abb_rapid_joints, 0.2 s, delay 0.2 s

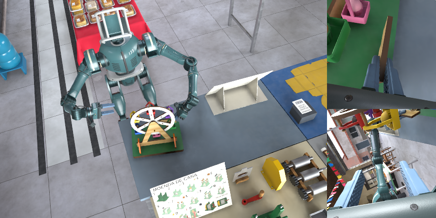R joints 55 46 -28 88 -52 82 41, 489 -171 327, -2 96 -26, -11 -26 -96, 60. L joints 69 45 -77 68 -58 71 -94, 543 186 82, -4 -71 -70, -96 22 -16, 8. Torso joints 335. Base. Camera 1599 -92 1631, -60 13 -79, 32 94 -9
T_ROB_R: MoveAbsJ [54.8,46.4,-28.2,87.9,-51.9,82.1,41.3], vmax, fine, tool0;
T_ROB_R: g_MoveTo 59.9;
T_ROB_L: MoveAbsJ [69.2,44.5,-77.3,68.4,-57.6,70.9,-94.4], vmax, fine, tool0;
T_ROB_L: g_MoveTo 8.4;
Set_torso [334.9];
Set_base [0.0,0.0,0.0];

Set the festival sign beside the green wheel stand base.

T_ROB_L: MoveAbsJ [68.5,44.2,-77.3,67.8,-57.8,70.4,-95.3], vmax, fine, tool0;
T_ROB_L: g_MoveTo 0.0;
Set_base [0.1,0.2,0.0];
